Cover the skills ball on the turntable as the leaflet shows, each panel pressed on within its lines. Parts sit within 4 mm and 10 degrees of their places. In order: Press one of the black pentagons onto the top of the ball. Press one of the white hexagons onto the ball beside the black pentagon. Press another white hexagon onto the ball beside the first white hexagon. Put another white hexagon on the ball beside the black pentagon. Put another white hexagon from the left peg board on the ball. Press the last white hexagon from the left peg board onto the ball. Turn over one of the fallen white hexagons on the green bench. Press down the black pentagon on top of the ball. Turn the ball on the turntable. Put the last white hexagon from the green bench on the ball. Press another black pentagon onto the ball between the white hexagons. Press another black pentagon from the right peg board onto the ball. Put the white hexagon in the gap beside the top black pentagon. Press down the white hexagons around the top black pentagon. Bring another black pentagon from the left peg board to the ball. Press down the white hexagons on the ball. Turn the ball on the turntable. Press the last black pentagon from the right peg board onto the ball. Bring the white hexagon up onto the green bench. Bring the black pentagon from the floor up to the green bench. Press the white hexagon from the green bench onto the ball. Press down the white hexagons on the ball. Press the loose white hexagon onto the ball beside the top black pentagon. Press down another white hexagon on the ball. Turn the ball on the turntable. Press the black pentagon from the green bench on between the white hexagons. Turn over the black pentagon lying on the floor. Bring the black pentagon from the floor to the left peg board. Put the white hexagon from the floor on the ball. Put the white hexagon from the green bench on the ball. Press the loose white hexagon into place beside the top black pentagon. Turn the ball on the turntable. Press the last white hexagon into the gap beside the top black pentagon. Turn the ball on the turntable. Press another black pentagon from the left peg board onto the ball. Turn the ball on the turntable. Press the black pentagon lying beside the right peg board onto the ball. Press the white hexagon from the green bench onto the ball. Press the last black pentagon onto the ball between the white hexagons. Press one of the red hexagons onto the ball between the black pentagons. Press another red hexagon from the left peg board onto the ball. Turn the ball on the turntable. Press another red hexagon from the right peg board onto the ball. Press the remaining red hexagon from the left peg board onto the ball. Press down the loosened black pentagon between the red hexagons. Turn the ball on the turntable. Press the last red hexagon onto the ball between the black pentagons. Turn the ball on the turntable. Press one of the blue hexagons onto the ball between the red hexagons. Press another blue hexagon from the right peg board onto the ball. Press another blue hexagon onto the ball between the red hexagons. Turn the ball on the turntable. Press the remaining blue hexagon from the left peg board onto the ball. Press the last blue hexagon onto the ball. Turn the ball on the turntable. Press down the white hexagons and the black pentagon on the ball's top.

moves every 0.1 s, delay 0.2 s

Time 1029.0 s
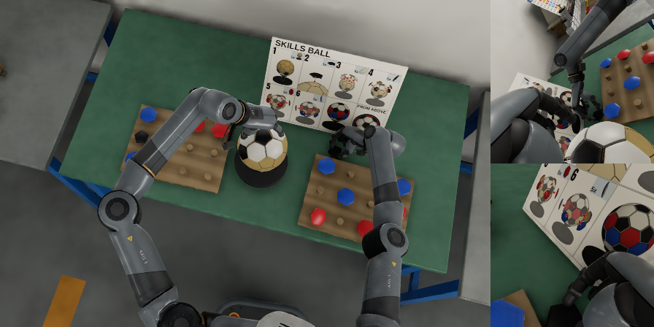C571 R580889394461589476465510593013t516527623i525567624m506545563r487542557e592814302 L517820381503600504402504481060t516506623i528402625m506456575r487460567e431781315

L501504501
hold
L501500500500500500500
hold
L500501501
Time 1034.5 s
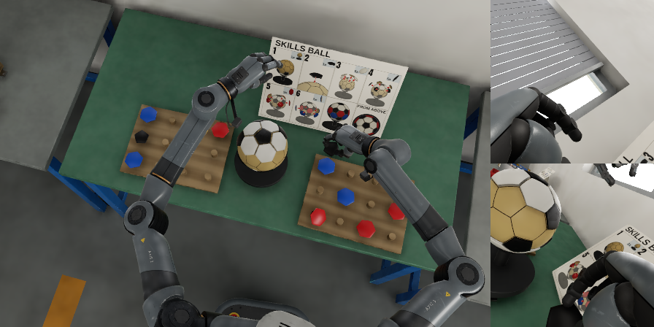C571 R569852381474596510432474569013t516526623i525567625m506545563r486543556e631801279 L521804423563559550457580459017t517477624i526431625m506456575r487460567e439813315

R487485491508489499500t501506499 L460509513493482491500
R487486491508489498500 L458512511492482491500
R487486490507488498500 L457515509491482492500
R486486491507488499500 L457517507491482492500
R485487491508488499500 L456519504491483492500
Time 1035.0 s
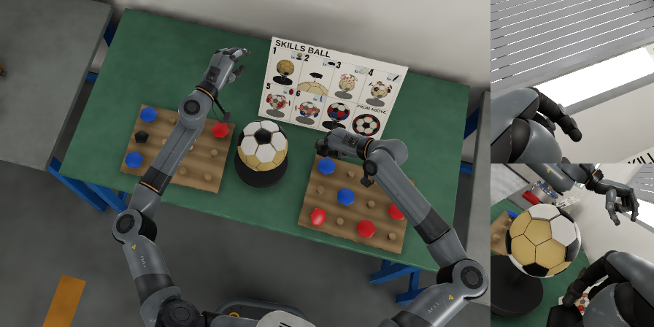C571 R562844377474595519418468548013t516526623i525567624m506545563r486543556e632800278 L499809432554556562491577437017t517477624i526431625m506456575r487460567e431816310

R485488491508488498500 L457520502491484493500
R486488492507488498500 L457520499490484494500
R486488492507489499500 L458522496490485494500
R486489492508489499500 L459523495490485494500e484490490
R486491493508488498500e497499504 L460524493489485494500e485489490
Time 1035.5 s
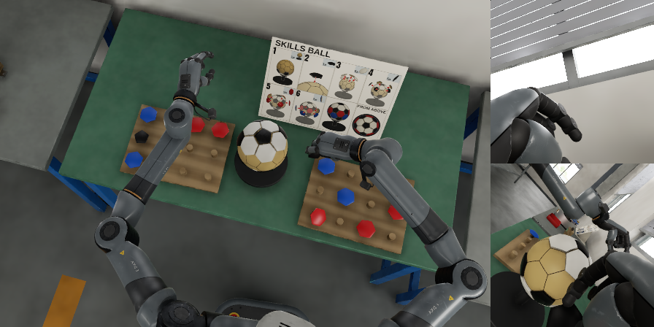C571 R554837372472592526409466523013t516526623i525567624m506545563r486543556e631801278 L475819434542561567524564427017t517477624i526431625m506456575r487460567e421813304

R487492493507488498500 L461523490489486494500e486491490
R487492494507488498500 L462525488489486494500e487493488
R487493494508488498500 L463526486489487495500e488493489
R488494494508489499500 L464526484489487495500e488493488
R488495494507489499500 L465526482489487495500
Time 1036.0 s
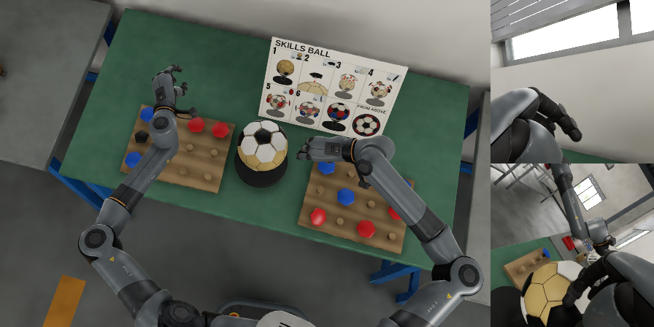C571 R547831368468589533405468497013t516526623i525567624m506545563r486543556e630801280 L452833430532570564551544426017t517477624i526431625m506456575r487460567e412809298

R488496495507488498500 L466526480489488495500
R489497497508488498500 L467526478488488495500
R489499497508489498500 L469526476488488495500
R490500497508489498500 L470527475488488496500
R491501498507489498500 L471527474488489496500
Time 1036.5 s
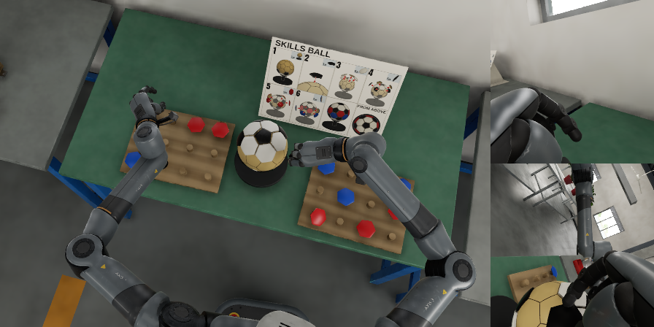C571 R540829366463585539408473472013t516526623i525567624m506545563r486543556e627803284 L433848419526580554571522433017t517477624i526431625m506456575r487460567e406806292

R492502499507489499500 L474526473488489495500e493492491
R493503500506490499500 L477526475489490495500e494492492
R494504500506491499500 L482524478490492496500
R494504501505493499500 L487521483491494497500
R495505501504495499500 L492518489493495498500
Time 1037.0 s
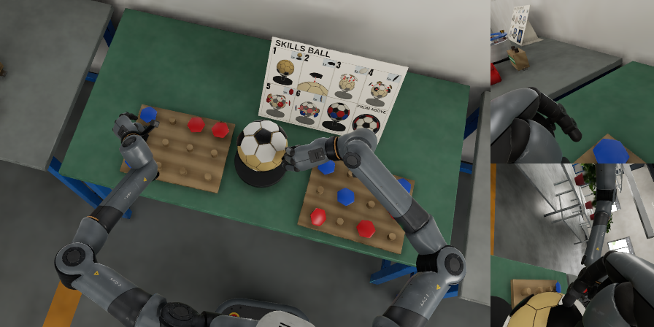C571 R535829365457580542416481450013t516526623i525567624m506545563r486543556e622806287 L418864404524588541585502447017t517477624i526431625m506456575r487460567e402802286

R496506501502497499500 L496515495496497499500
R497506501501498499500 L500511499498499500500
R498503501 L501505501
L501501501
hold
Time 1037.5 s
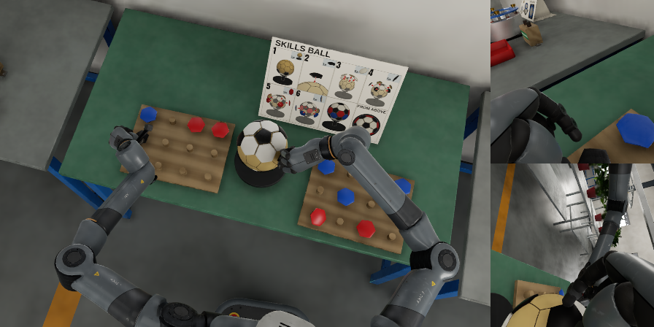C571 R532832366455578543420486441013t516526623i525567624m506545563r486543556e620807290 L414873399524591533588493454017t517477624i526431625m506456575r487460567e402804285

hold
R498503500497502498500 L503504503502498501500
R495507501494503495500 L505509506503496502500
R493509502493503494500e492492508 L505512507502496502500
R494508502495503495500e493493507 L505510506502497501500
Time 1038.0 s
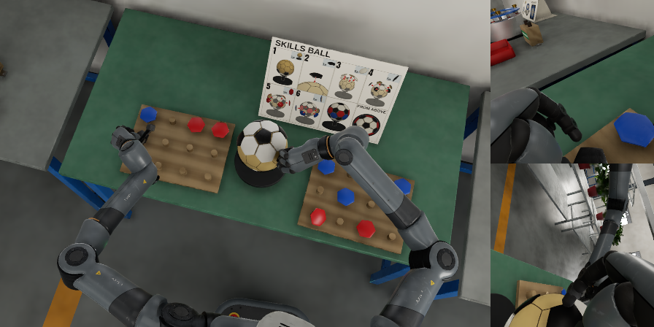C571 R531833366457581541419486443013t516526623i525567624m506545563r486543556e619807290 L415875400523591535589495455017t517477624i526431625m506456575r487460567e402805286

R496505502497502497500e495497504 L503508503
R497502501e496500503 L501506500
R497501502e498500501 L500504500
L500504500t500498500i500501500
R499501501 Lt500494499i499505499m500500499r500500499
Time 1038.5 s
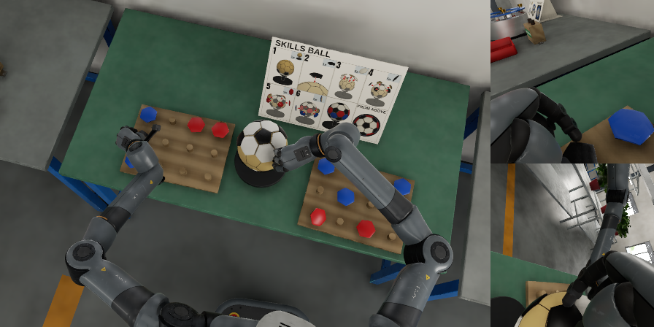C571 R529837367464586537416487447013t516526623i525567624m506545563r486543556e615805293 L416880402520590538591497459017t517477624i526431625m506456575r487460567e405810289

R499501501t502507498i500493498 Lt500490498i499509498m500500497r500500497
Rt502507499i500494499 Lt501488497i499511497
Ri500493498 Lm500500497r500500497
Rt501509498i499491498 Lt501489497i499510497m500500497r500500497
Rt502511497i499489497 Lt502484496i499516495m500500497r500500497
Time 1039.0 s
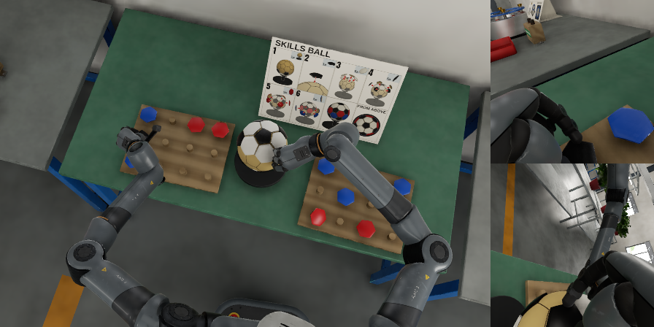C571 R529837367464586537416487447013t516526623i525566624m506545563r486543556e615805294 L416880402520590538591497459011t517473623i525434625m506456572r487460565e405811289

Rt502513496i499488496 Lt502483495m500500497r500500497
Rt502515496i499486495 Li499517494m500500497r500500497
Rt503517496i499484495 L499502500i499516495m500500497
Lt502485496i499515495m500500497r500499497
hold
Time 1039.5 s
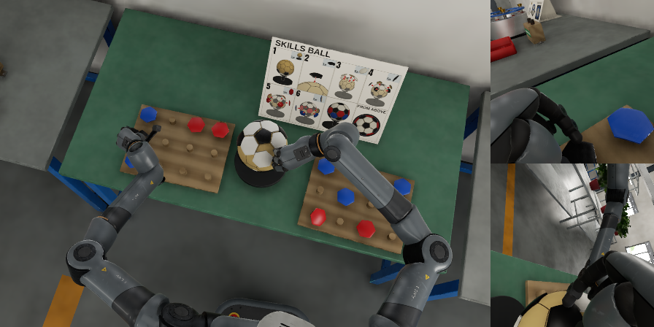C571 R529837367463586537416487447013t516526623i525566624m506545563r486543556e615805294 L416880402520590538591497459011t516473623i525434625m506456568r487460560e405811289

Lt502486497i499514496m500499498r500499498
Rt502515496i499485495 Li499513496m500499498r500499499
Rt502514496i499486496 Lt502487497r500499499
Ri499487496 Lt501488497i499512496r500499499
Rt502513496 Lt501490497i499510497
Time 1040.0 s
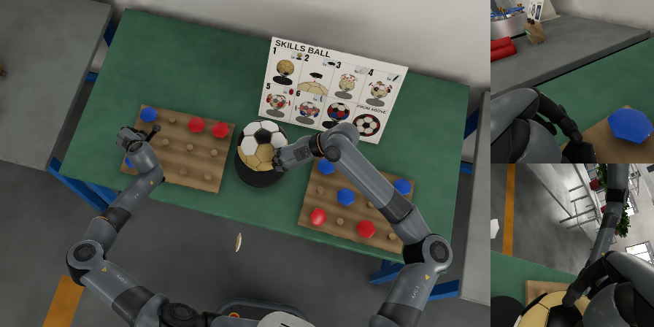C571 R529837367464586537416487447013t516527623i525566625m506545563r486543556e615805294 L416880402520590538591497459012t516473623i525434625m506455564r487458557e405811289

Rt502513497i499488496 Lt501491498i499509498
Rt502512497 Lt501492498i499508498
Rt502513497i499487496
Rt502514496 Li499507498
Lt501493499i500506498
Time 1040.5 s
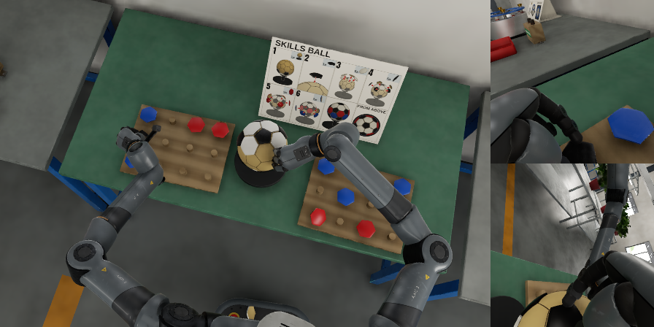C571 R529837367464586537416487447013t516526623i525566625m506545563r486543556e615805294 L416880402520590538591497459012t517473623i525434625m506455563r486457556e405811289

hold
hold
Li500507498
Lt501492498
hold
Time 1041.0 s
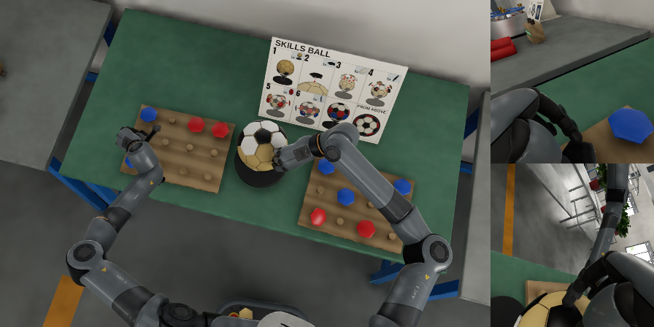C571 R529837367464586537416487447013t516526623i525566625m506545563r486543556e615805294 L416880402520590538591497459012t517473624i525434625m506455563r486457556e405811289

hold
Lt501491498i500508498
R500500500
R501500500501500501500 Li499509498
R501501500501499502500
Rt502508498i499492497
R499501501t503505499i500495499 Lt501492498i500507498
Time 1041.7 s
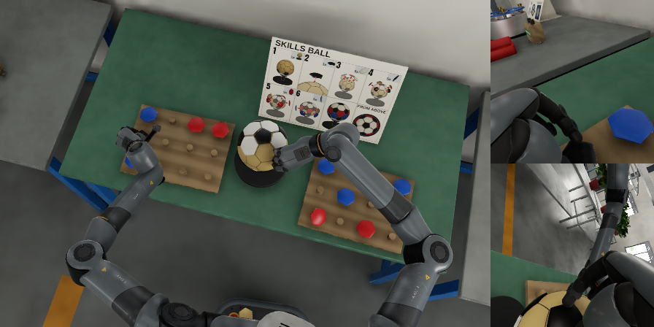C571 R529837367463585537416487447013t515527623i525566625m506545563r486543556e615805293 L416880402520590538591497459012t517473624i525434625m506455563r486457556e405810289

Rm500500501r500500501 Lt501494498i500505498
R499501501t502506499 Lt501495499i500504499r500500501
Rt501507499i499493498 Lt500495499m500500501
R499501501 Lt500491498i499508498
Rt501508498i499492497 Lt501488497i499511496
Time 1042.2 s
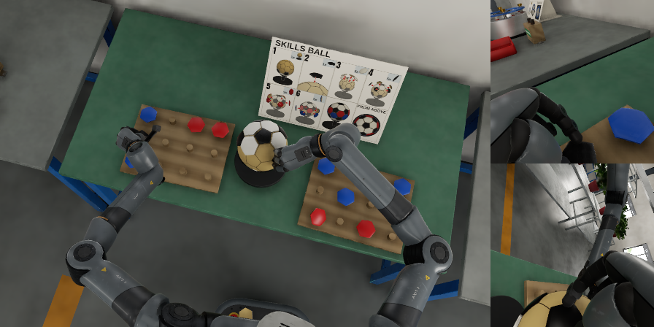C571 R529837367462585537417486446013t516526623i525567625m506545564r486543557e615806293 L416880402520590538591497459012t517474623i525434625m506455563r486457556e405811289

Rt501507498i499493498 Lt501489498i499510497
Rt501509498i499491498 Lt501490498m500500499r500500499
R500501500504500504500t501507498i499493498 Lt501488497i499511497
R501503499509500509500t501506499i499494499 Lt501489497i499510497
R502504499512501512500t501505499i500496499
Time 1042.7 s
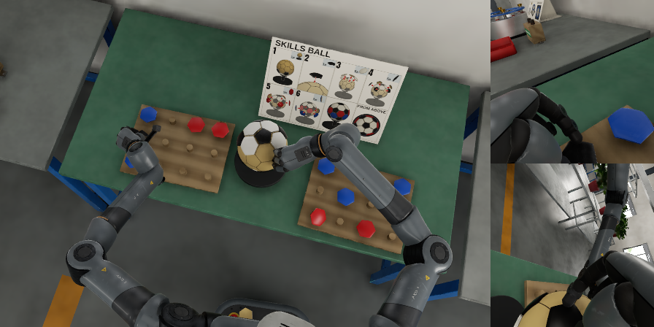C571 R529837367462585537417486446013t516526623i525566625m506545564r486543557e615806293 L416880402520590538591497459012t517473624i525434625m506455564r486457557e405811289

R502504498513501513500t501503500i500498500m500500501r500499501 Lt501490497i499509497
R501503499510500509500t501502500i500498499m500499502r500499502 Lt501491498
R500501500504500504500t501501500i500499500m500499503r500499503 Lt501490498
R499500501501500501500m500499504r500499503 Lt501488497i499511496
Rt501500500m500500504r500499503 Lt502486496i499513496
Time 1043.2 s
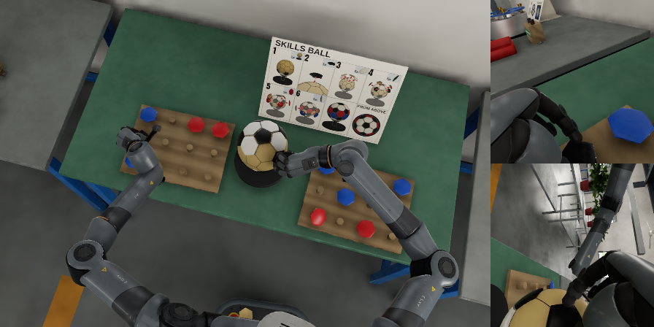C571 R529838367448567552420482443013t516526623i525567625m506545565r487542558e621815285 L416880402520590538591497459012t516473623i525434625m506455563r486457556e405811289

Ri500500499m500500503 Lt502485496i499514496
Rm500500502r500499502 Lt502484495i499515495
R500501502t500499500i500501500m500500503r500499503 Lt502484496
Rm500500505r500499505 Lt502485496i499514495
Li499514496
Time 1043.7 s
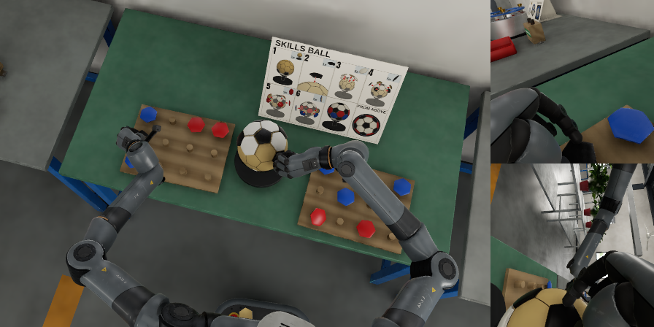C571 R529838367447566553420482443013t517526623i525567624m506544570r487541562e622815285 L416880402520590538591497459012t516473623i525434625m506455563r486457556e405811289

R499501501 Lt502486497i499513496
Rt499498500 Lt502487497
Lt501488497i499511496
Rt499498501 Lt501490497i499510497
R498502502 Li499509497
R497502503 Li499510497
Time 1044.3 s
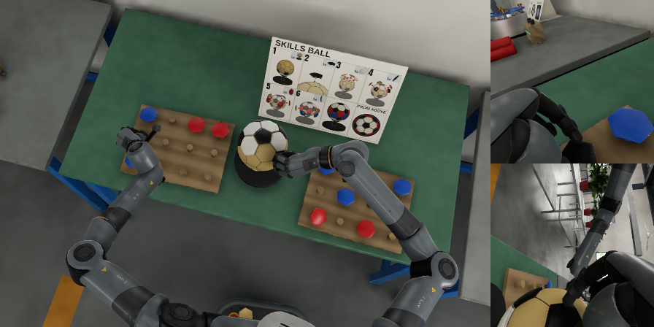C571 R529838367447566553420481443015t517525623i525568625m506544575r487540567e622815285 L416880402520590538591497459012t516473623i525434625m506455563r486457556e405811289

R497503504 Lt502488497i499512496
R496503505i500501501 Lt502486497i499514496
R495504505 Lt502489498i499511497
Lt501493499i499507499
Lt501495499i499505499
Lt501496499i500504499m500500501r500500501
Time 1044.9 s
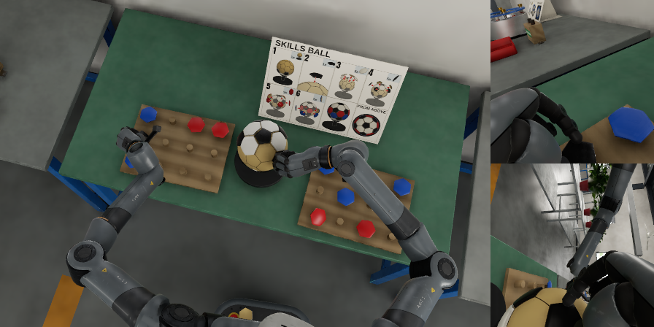C571 R529838367447566553420481443015t517524624i525568625m506544575r487540567e621816285 L417880402520590538591497459011t516473623i525434625m506455563r486457556e405811289

Rt499500499 L498502502t501498500i500503499m500500502r500501502
Lm500501503r500501503
R496503504 Lm500501503r500501503
R498502503i500502500 L500503502t501497499m500501503
R499502502t500501500
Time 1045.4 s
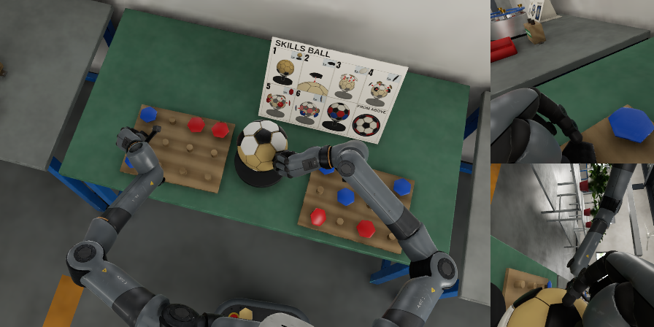C571 R529838367447566553420481443015t517524623i525567625m506544575r487540567e621816285 L416880402520590538591497459012t516473624i525434625m506455565r487458558e405811289

R500501501
R500500500t500500501 L499502501t501496499i500503499r500500501
R501499499i500499500r500500499 Lt501492498i500506498m500499499r500500499
Rm500500499 Lt501489498i499508498m500499498r500499498
R501500500t500501500i500499500m500500501r500500501 L500502501t501486497i499511497m500500497
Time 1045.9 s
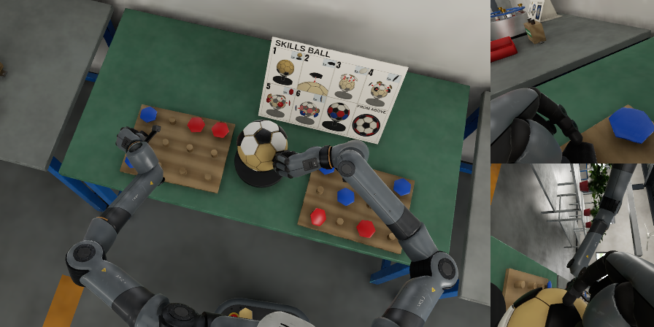C571 R529838367447566553420481443016t517524623i525568625m506544575r487540567e622816285 L416880402520590538591497459012t517474623i525435625m506456568r487459560e405811289

Rr500500501 Lt502483495i499514495m500500497r500499498
Rm500500501 Lt502485496i499513496
Lt502487497i499511497m500499498r500500498
Lt502488497i499510497
R499500501 L499502500t502489497i499509497
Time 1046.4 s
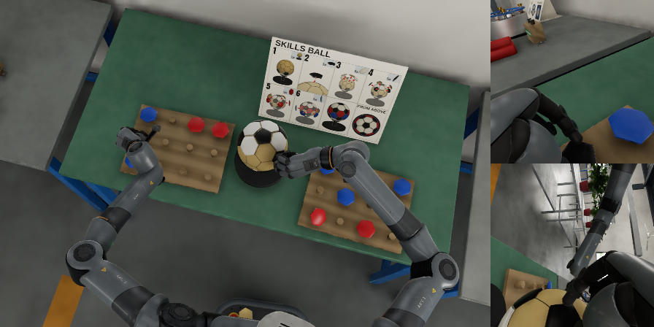C571 R530838366447566553420481443015t517524624i525568625m506544575r487540567e622816284 L416880402520590538591497459012t516474623i525435625m506456565r486457558e405811289

R498500501 Lt502490498i499508498
Lt502491498i499507498
Ri500501500
R499501501 Lt502492498
Li500506498
Rt500499500i500502500
Ri500503501e501497500
R500500500 Lt502490498i499508498
R502499499i500501500 Lt502487497i499511497
